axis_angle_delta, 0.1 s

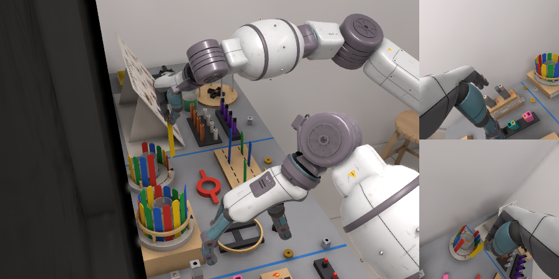R 893 -579 259, 3 -7 -100, 44 -90 7, 0, tips 22 49 153, 25 66 154, 9 56 79. L 858 -54 331, 0 0 -100, -100 0 0, 119, tips 22 14 152, 30 -130 154, 6 -130 154. Base. Camera 1068 451 975, -21 -77 -61, -96 27 -1

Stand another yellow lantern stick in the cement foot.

right position: 3.2 -0.3 -2.0; rotation: -0.04 -0.03 -1.00 9.7; thumb: 0.2 0.9 -0.3; index: 0.1 -0.9 -0.3; middle: 0.0 0.0 0.0
left position: 0.0 0.0 0.0; rotation: -0.67 0.73 -0.15 0.1
base: 0.0 0.0 0.0
